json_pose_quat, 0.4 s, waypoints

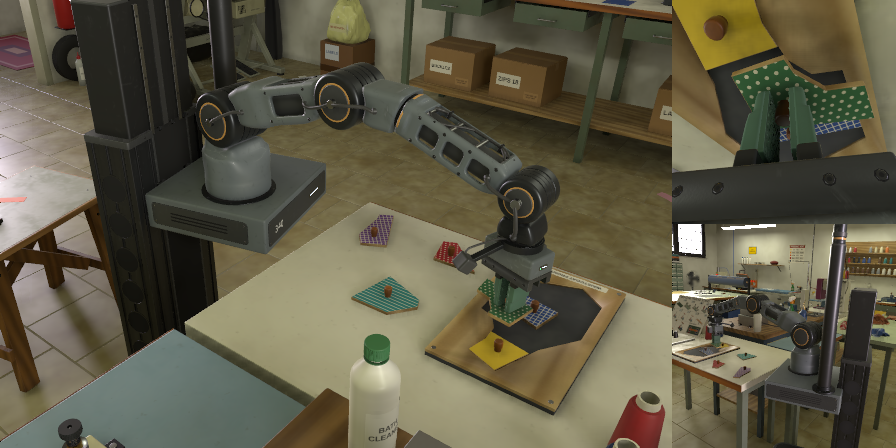R 663 -174 66, 0 0 -100, -84 54 0, 12. Base. Camera 723 -1049 677, -33 80 -50, 92 39 1
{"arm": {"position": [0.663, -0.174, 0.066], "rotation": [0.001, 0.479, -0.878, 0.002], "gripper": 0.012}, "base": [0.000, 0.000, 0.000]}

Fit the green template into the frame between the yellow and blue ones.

{"arm": {"position": [0.672, -0.172, 0.043], "rotation": [0.000, 0.472, -0.881, 0.002], "gripper": 0.000}}
